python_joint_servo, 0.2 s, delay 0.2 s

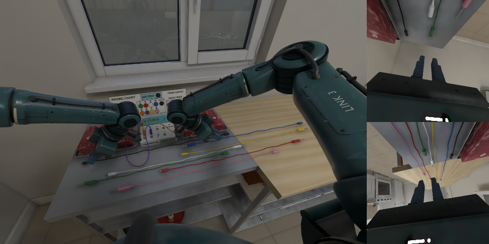R joints 106 21 -125 98 87 -106 -19, 449 -245 141, -1 -76 -65, 100 0 -1, 19. L joints 105 17 -121 95 90 -106 -19, 452 203 143, -1 71 -70, -100 0 1, 19. Torso joints 376. Base. Head -14 39. Camera 113 -22 515, 75 -19 -63, -25 -97 0
right.servo_j([1.859, 0.365, -2.184, 1.710, 1.516, -1.858, -0.336])
right.gripper.move(0.019)
left.servo_j([1.839, 0.296, -2.116, 1.651, 1.570, -1.852, -0.326])
left.gripper.move(0.019)
torso.move(0.376)
base.move(0.000, 0.000, 0.000)
head.move(-0.249, 0.679)

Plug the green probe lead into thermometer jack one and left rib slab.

right.servo_j([1.844, 0.363, -2.188, 1.704, 1.507, -1.849, -0.331])
left.servo_j([1.824, 0.292, -2.122, 1.644, 1.560, -1.843, -0.321])
